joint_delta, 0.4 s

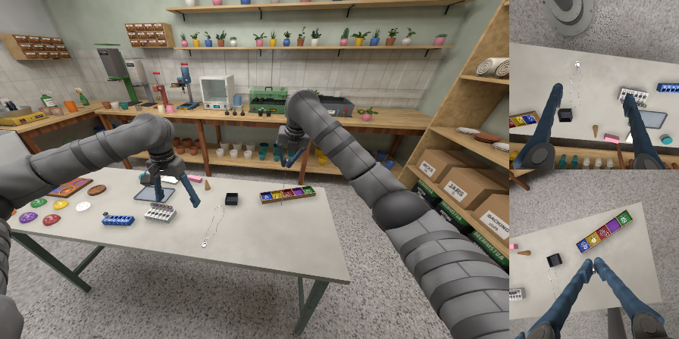R joints 80 3 -50 68 98 -133 -81, 683 4 276, 34 7 -94, -1 -100 -8, 3. L joints 89 66 -78 110 137 -125 87, 475 360 210, 0 0 -100, 0 100 0, 124. Camera 107 17 625, 81 16 -56, 19 -98 0

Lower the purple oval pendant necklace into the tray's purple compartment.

R530494543311324696071497 L500500500500500500500500
